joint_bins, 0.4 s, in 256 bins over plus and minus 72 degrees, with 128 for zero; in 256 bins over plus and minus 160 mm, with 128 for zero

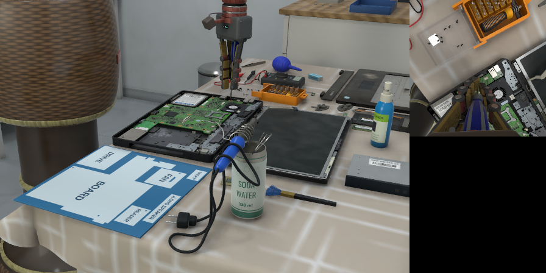R joints 15 28 40 92 0 20 -51, 520 -134 65, -1 0 -100, 59 -81 0, 11. Torso joints 265. Base. Camera 416 -1443 457, 2 92 -39, 100 -2 1

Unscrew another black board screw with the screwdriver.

128 128 128 128 127 128 208 3 128 128 128 128
